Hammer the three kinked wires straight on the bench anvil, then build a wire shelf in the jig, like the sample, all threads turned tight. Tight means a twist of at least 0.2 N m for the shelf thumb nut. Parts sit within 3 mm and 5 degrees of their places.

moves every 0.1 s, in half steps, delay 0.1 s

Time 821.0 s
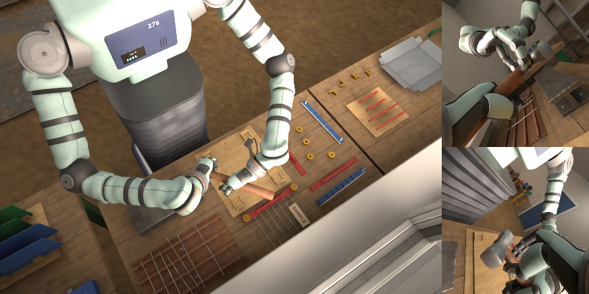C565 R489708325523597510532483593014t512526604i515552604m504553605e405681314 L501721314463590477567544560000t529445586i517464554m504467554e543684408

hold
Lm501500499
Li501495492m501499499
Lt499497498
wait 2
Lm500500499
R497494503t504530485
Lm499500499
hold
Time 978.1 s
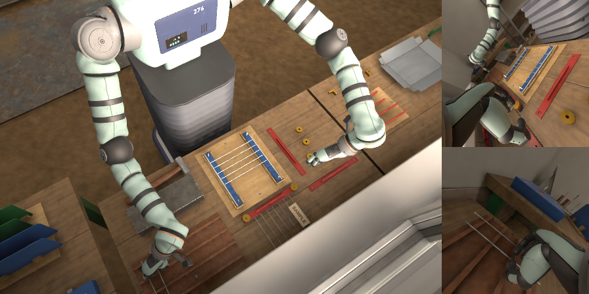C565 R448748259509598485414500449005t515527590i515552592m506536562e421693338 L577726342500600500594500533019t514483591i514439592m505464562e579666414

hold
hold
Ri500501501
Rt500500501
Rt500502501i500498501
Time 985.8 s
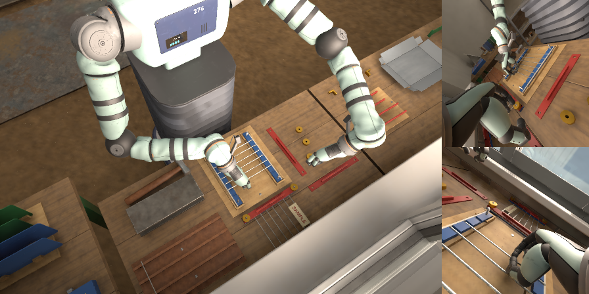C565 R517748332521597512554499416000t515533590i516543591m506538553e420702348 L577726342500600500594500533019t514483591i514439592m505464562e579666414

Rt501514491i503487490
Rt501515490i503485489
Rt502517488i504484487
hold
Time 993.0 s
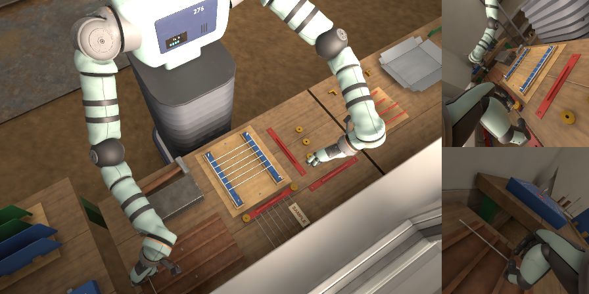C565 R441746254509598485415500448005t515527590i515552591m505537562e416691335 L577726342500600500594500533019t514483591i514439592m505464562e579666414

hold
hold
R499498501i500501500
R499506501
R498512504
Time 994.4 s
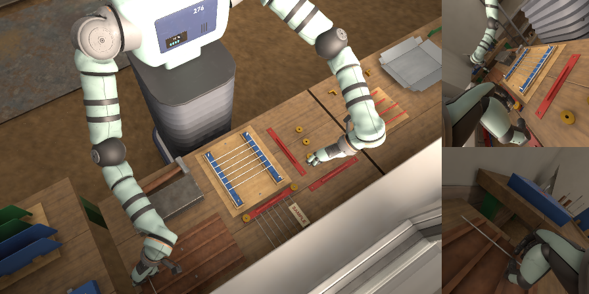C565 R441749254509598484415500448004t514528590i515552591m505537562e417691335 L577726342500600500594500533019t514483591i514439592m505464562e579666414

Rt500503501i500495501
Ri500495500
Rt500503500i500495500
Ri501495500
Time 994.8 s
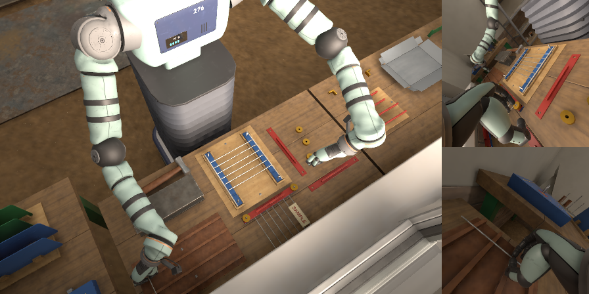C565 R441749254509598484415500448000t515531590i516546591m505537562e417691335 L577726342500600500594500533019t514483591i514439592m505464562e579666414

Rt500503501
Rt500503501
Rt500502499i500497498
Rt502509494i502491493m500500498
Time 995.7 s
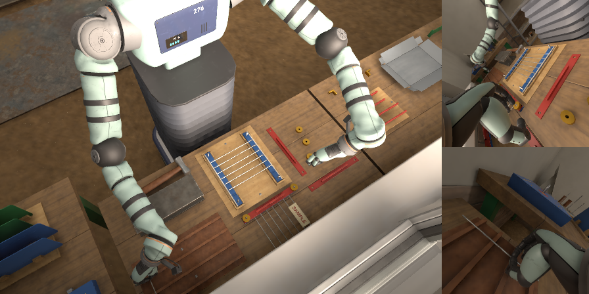C565 R441749254509598484415500448000t515533590i516543591m506537558e417691335 L577726342500600500594500533019t514483591i514439592m505464562e579666414

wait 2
R497498503i504483487m500500498
R497480503
R497452503
R498422504t502514491i503486490m500500498
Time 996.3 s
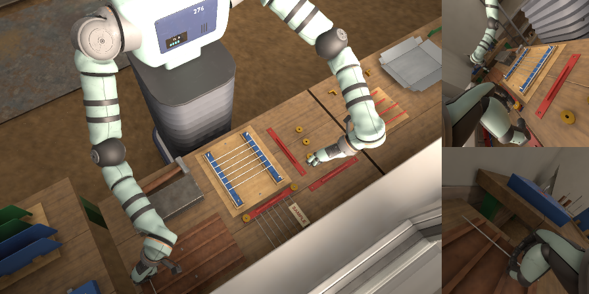C565 R441747254509598485415500448000t515533590i516543592m506537555e415691335 L577727342500600500594500533019t514483591i514439592m505464562e579666414

R501406507500498500500t501511493i502489492e486494494
R517420522500488500500t502513492i503488491m500501498e487500501
R538442539500478500500t502514490i503486489e491512511
R553468549500470500500t502516489i503485488e494518517
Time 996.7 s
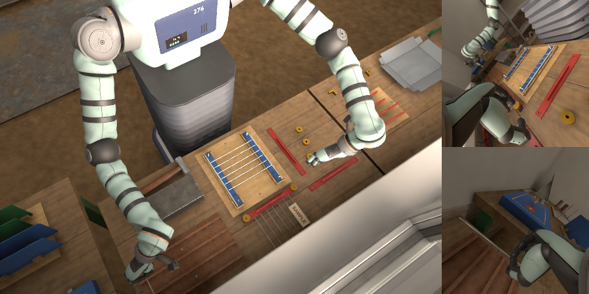C565 R444729257511598485418500442000t515533590i516543592m506538552e411692337 L577726342500600500594500533019t514483591i514439592m505464562e579666414

R560490557500466500500t502518487i504483486e492520521
R562496560501464499500
R562498560500462497500
R561500558500462497500
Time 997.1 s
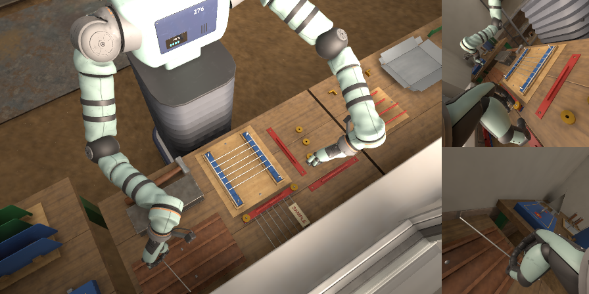C565 R457727270514598488436500423000t515533590i516543592m506538552e409697342 L577726342500600500594500533019t514483591i514439592m505464562e579666414

R561498558501464499500e497506508
R561498558501464499500
R561498558500462497500
R561498558500462497500
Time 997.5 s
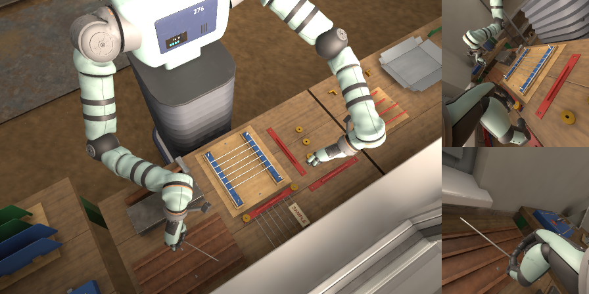C565 R469727281518598492457501410000t515533590i516543592m506538552e408698344 L577726342500600500594500533019t514483591i514439592m505464562e579666414

R561496558501464499500e506500500
R561496558501464499500e507498496
R561498558500464497500e510498496
R560498557500464497500e513498496
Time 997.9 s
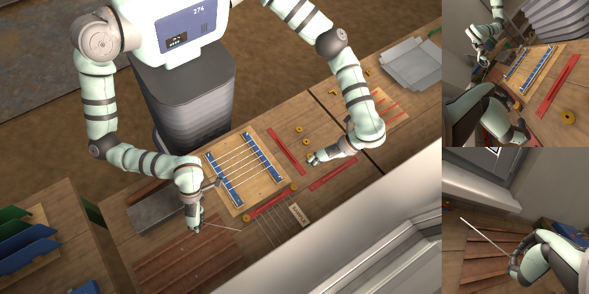C565 R483727294520598498484501401000t515533590i516543592m506538552e409699345 L577726342500600500594500533019t514483591i514439592m505464562e579666414

R561496558500464497500e516496494
R561496558500464497500
R561498558501462499500
R561496558501462499500
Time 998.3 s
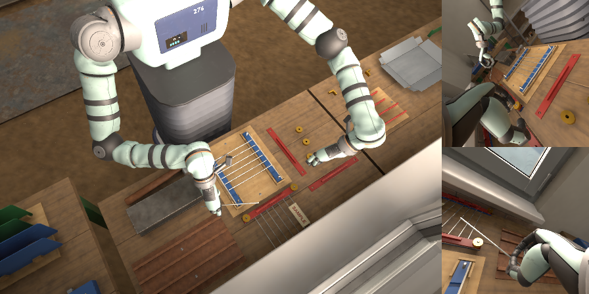C565 R499727308521598504515500401000t515533590i516543592m506538552e414699344 L577726342500600500594500533019t514483591i514439592m505464562e579666414

R560498557500464497500
R558502555500464497500
R556512552500466497500e529492490
R543526542500474497500e523494493
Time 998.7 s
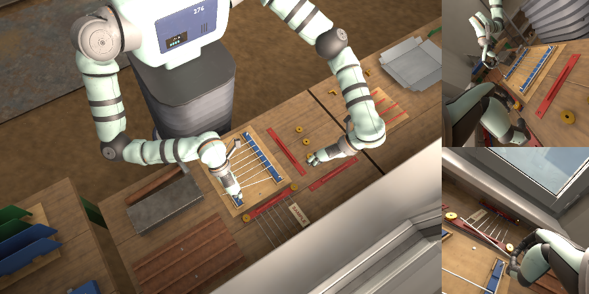C565 R511728319520598509539500408000t515533590i516543592m506538552e419698343 L577726342500600500594500533019t514483591i514439592m505464562e579666414

R527542527501484499500
R512548513500492500500
R501548504
R499544501t502516489i504485488
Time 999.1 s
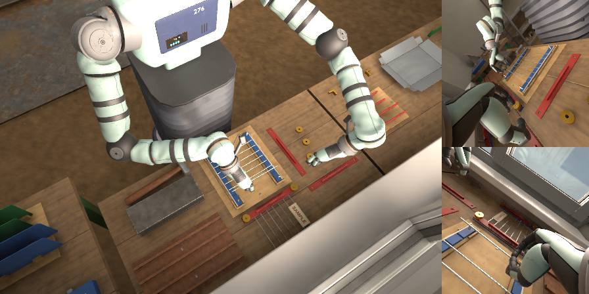C565 R518738326519598511552500414000t515533590i516543592m506538552e423699344 L577726342500600500594500533019t514483591i514439592m505464562e579666414

R497538500t501512492i502488491
R497522500t501508495i502492494
hold
hold
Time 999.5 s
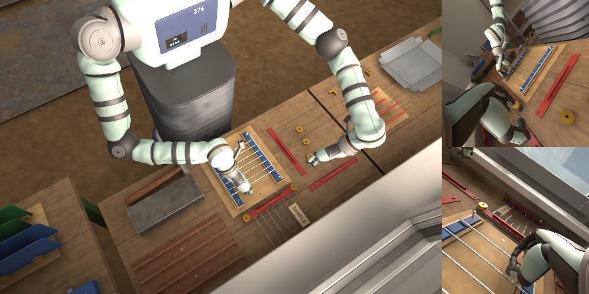C565 R518745326519598511552500414000t515533590i516543592m506538552e423700346 L577726342500600500594500533019t514483591i514439592m505464562e579666414

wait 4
R497498500
hold
hold
hold
R500502503500496497500
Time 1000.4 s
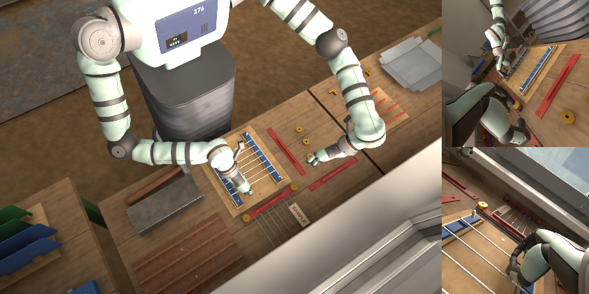C565 R518745326519597511552500414000t515532590i516543592m506538552e423700346 L577726342500600500594500533019t514483591i514439592m505464562e579666414

R501508504502496496500
R500510503503498497500
R500508503501498499500
hold
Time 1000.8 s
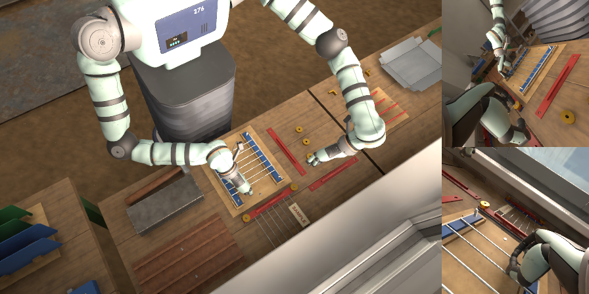C565 R519748326521597513553500415000t515532590i516543592m506538552e422700346 L577726342500600500594500533019t514483591i514439592m505464562e579666414

hold
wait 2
R497498500
hold
hold
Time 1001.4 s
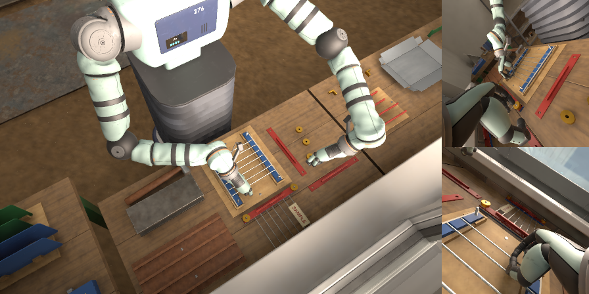C565 R518748326521597513554500416000t515532590i516543592m506538552e422700346 L577726342500600500594500533019t514483591i514439592m505464562e579666414

hold
Rt500504498i501496498
Rt499500500i500499500
Rt500499500i500501500
Rt500498500i499502500
Rt500497500i499503500
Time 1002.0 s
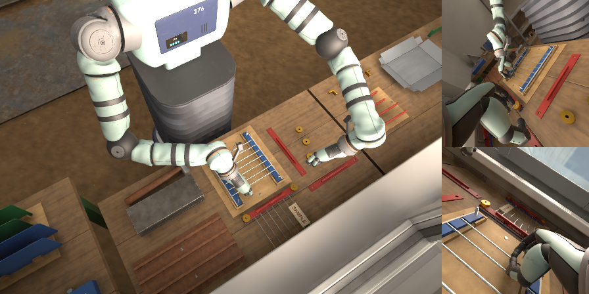C565 R518748326521597513554500416000t515532590i516543592m506538552e422700346 L577726342500600500594500533019t514483591i514439592m505464562e579666414

Rt500497500i499504500
Rt500495500i499507500m500499504
Rt500498500m500500506
Rm500500506
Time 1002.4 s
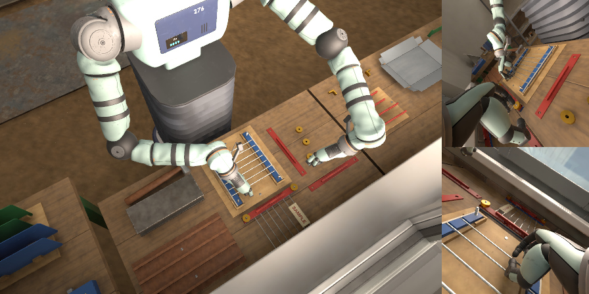C565 R518748326521597513554500416003t515528590i515549592m506537554e422700346 L577726342500600500594500533019t514483591i514439592m505464562e579666414

Rm500500505
R499484501m500499504
R499464501
R499442501e501486483
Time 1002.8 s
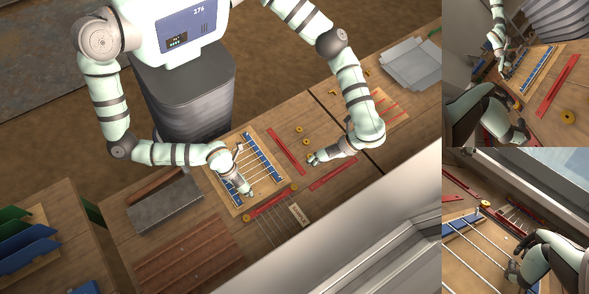C565 R518746326521597513554500416004t514527590i515552592m506537561e422700345 L577726342500600500594500533019t514483591i514439592m505464562e579666414

R499422501m500500501e502482479
R499420501e505484482
R499434501e508488485
R499458501
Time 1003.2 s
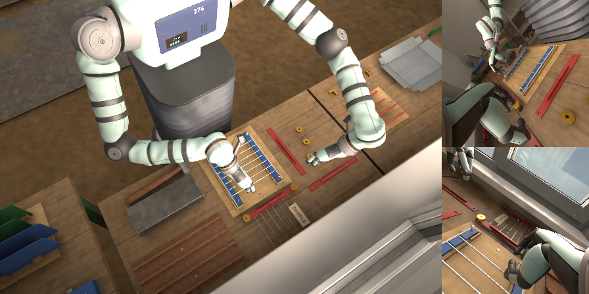C565 R518731326521597513554500416004t515527590i515552592m506536562e422697341 L577726342500600500594500533019t514483591i514439592m505464562e579666414

R499482501
hold
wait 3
Lt500501501i500499502m500500501
Lt500504506i500493508m499499510
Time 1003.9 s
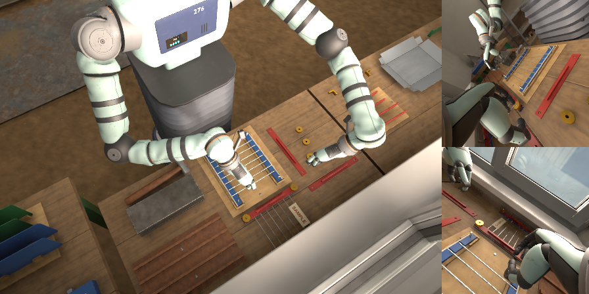C565 R518727326521597513554500416004t515527590i515552592m506536562e422696341 L577726342500600500594500533019t514483591i514438592m505464562e579666414

Lt501514512i501483512m499491527
Lt501522512i504477510m499466539
Lt499522506i506482504m501450531
Lt498513501i503491500m501463515
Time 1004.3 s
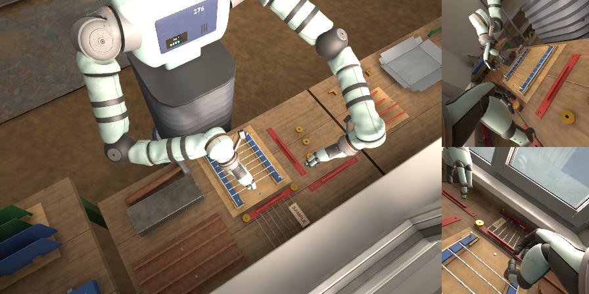C565 R518727326521597513554500416004t515527590i515552592m506536562e422696341 L577726342500600500594500533058t515501604i516416605m504445598e579666414

Lt498506499i503498500m501478502
Li502498499m501490499
hold
R493490498 L491500508500498500500t500495501i501507501m500507500
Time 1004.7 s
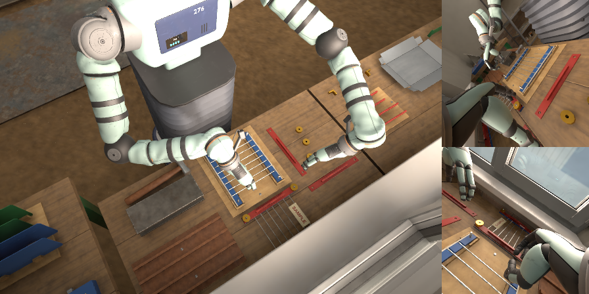C565 R518727326521597513554500416004t515527590i515552592m506536562e422696341 L577726342500600500594500533081t512510603i520411604m505412605e579666414

R482482495 L479506522500494500500t500489501i500513501m500512500
R471472494 L466512539500490500500t500487501i500515501m500512500
R462464491 L452518552500486500500t500488500i500512500m500512500
R462466491 L445522558499484501500t500489500i500512500m500512500e522514575
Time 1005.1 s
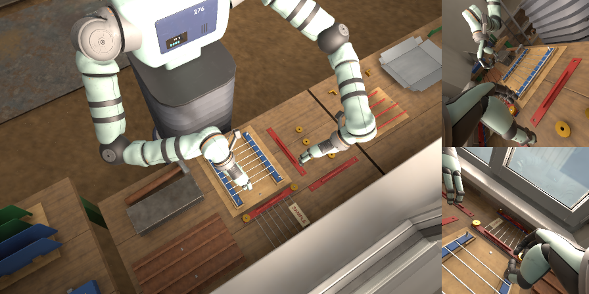C565 R513722324521597513554500416004t515527590i515552592m506536562e417695339 L570730349500600500592499540058t513497605i520427605m505426605e583670426

R469474493 L445526561499482501500t500489500i500512500m500512500
R482482495 L448528556500484500500t500489500i500512500m500512500
L455530546501488501500t500490500i500512500m500512500
L469532534501492501500t500490500i500506500m500505500
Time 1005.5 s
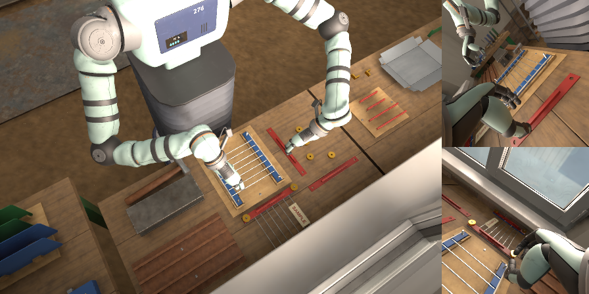C565 R509719323521597513554500416004t515527590i515552592m506536562e414694338 L560735360501600500587500550033t513485605i520440606m505439605e586671438

L485534516t500491500i500505500m500505500
L494526505500498500500t500498499i500503499m500503499
R497498500 L499510501t501494498i499506499m500506499
Lt500499500i500501500m500501500
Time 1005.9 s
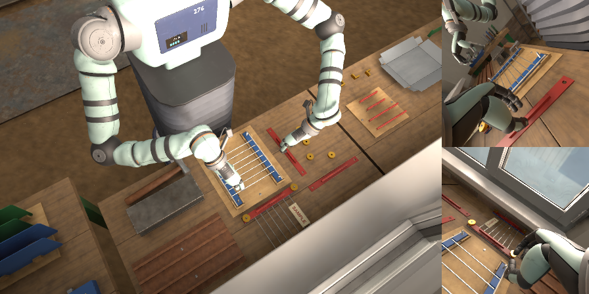C565 R509719323521597513554500416004t515527590i515552592m506536562e414694338 L557742363500600500585500553017t513477604i520448605m505447605e585675442

Lt500496500i500501500m500501500
Lt500501501i500498501m500499501
R499496501 Lt500499500i500499500m500501500
Li500499500m500499500
Lm500499500
Lm500499500
L499504501
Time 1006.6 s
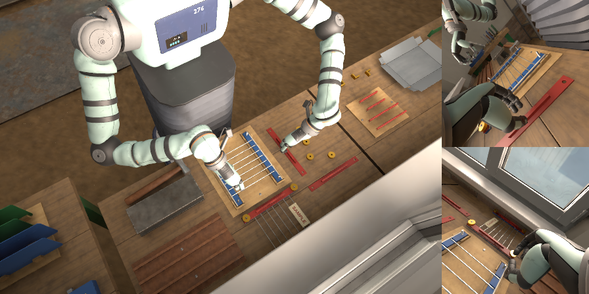C565 R509719323521597513554500416004t515527590i515552592m506536562e414694338 L558742363500600500585500553015t513474604i520447605m505446605e585675442

L499516501499500501500
L497522503
L500520503
L500514503
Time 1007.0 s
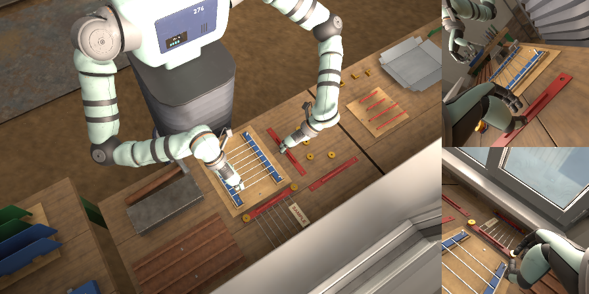C565 R509719323521597513554500416004t515527590i515552592m506536562e414694338 L557746363499600500585501553015t513474604i520447605m505446605e583678441

hold
hold
hold
Lt500496500i500505500m500505500
hold
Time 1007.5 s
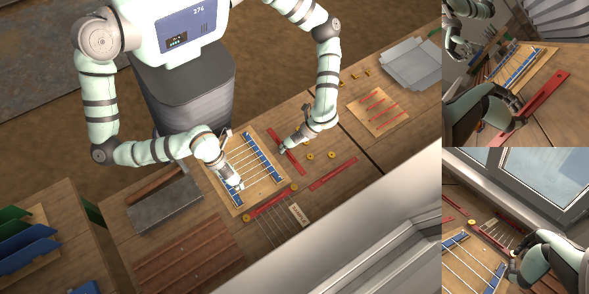C565 R509719323521597513554500416004t515527590i515552592m506536562e414694338 L557748363500600500585501553013t513473604i520448605m505447605e583679441

Lt500496500i500505500m500505500
Lt500496500i500505500m500505500
Lt500496500i500505500m500505500
Lt500499500i500503500m500505500
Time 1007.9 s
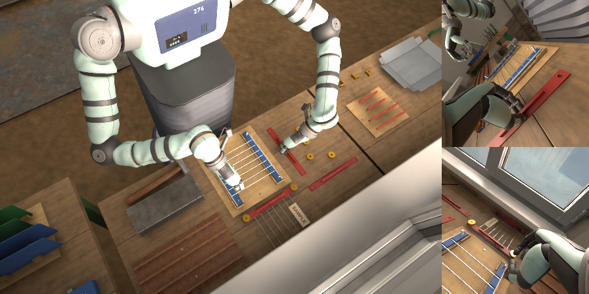C565 R509719323521597513554500416004t515527590i515552592m506536562e414694338 L557748363500600500585501553004t513470605i520453606m506453605e583679441

Lt500496499i499503499m500502499
Lt501488495i498506497m499504497
Lt502480492i498508496m499507495
Lt502479491i498509496m499508495
L497488500i498510496
L497472500t502481492
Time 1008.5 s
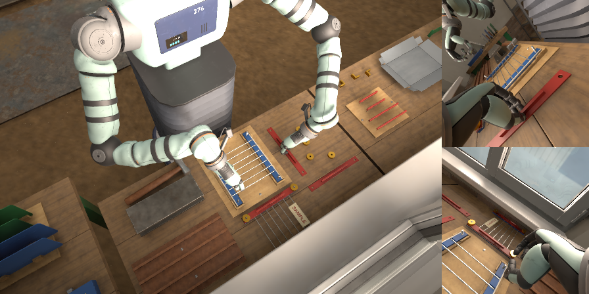C565 R509719323521597513554500416004t515527590i515552592m506536562e414694338 L557748363500600500585501553001t513468604i520455605m505455605e583678441

L499452501
L499434501
L480428496
L451438488
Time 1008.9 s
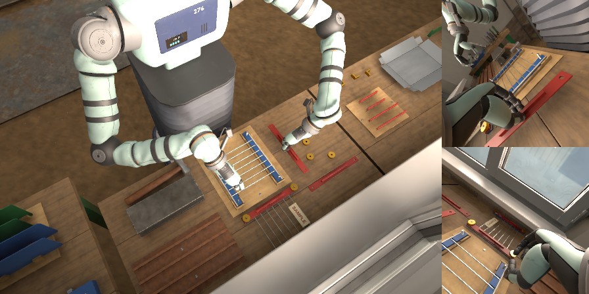C565 R509719323521597513554500416004t515527590i515552592m506536562e414694338 L557737363500600499585500553001t513468604i520455605m505455605e587672443

L432458481
L420480478501502501500
L422498479
L433508483
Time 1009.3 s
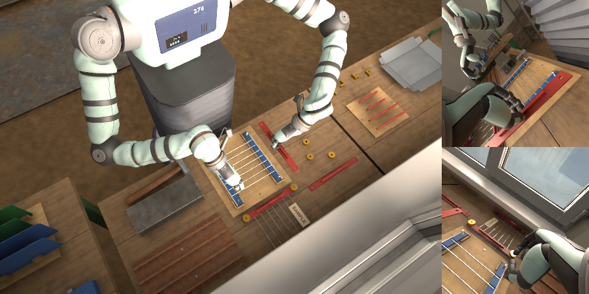C565 R509719323521597513554500416004t515527590i515552592m506536562e414694338 L542730359500600500585500552001t513468604i520455605m505455605e585672435

L454518488
L478526496
L493522501
L499508501499500499500
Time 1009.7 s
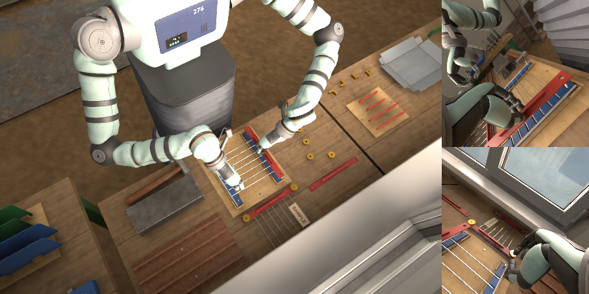C565 R509719323521597513554500416004t515527590i515552592m506536562e414694338 L534734356499600500585500552001t513468604i520455605m505455605e582676432

hold
hold
hold
hold
L503502503501498504500
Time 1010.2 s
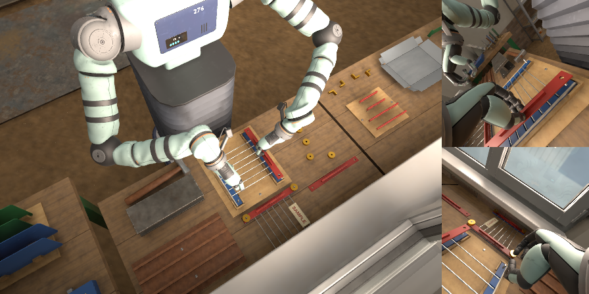C565 R509719323521597513554500416004t515527590i515552592m506536562e414694338 L534736356500600500585500552001t513468604i520455605m505455605e582677432

L503506503504496507500
L501508501503496506500
L500508503
L500512503
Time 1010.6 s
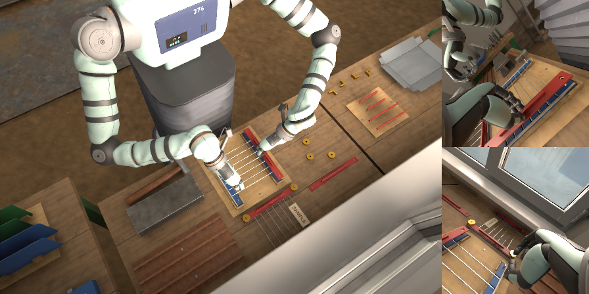C565 R509719323521597513554500416004t515527590i515552592m506536562e414694338 L534738357496600501584503554001t513468604i520455605m505455605e581678433

L499516501
L499518501
L499518501
hold
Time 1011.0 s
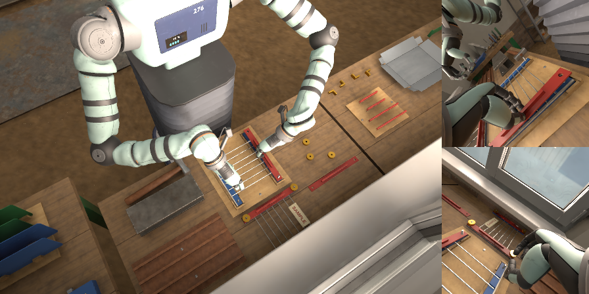C565 R509718323521597513554500416004t515527590i515552592m506536562e414694338 L534740357496600501584503554001t513468604i520455605m505455605e580679433

L500518503
hold
hold
hold
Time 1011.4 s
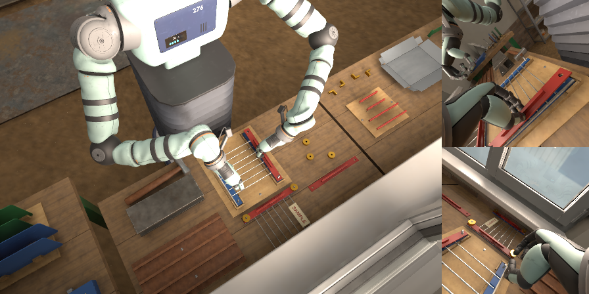C565 R509719323521597513554500416004t515527590i515552592m506536562e414694338 L534740357496600501584503554001t513468604i521455605m505455605e580679433

hold
L500508503
L500498503
L499490501497500497500
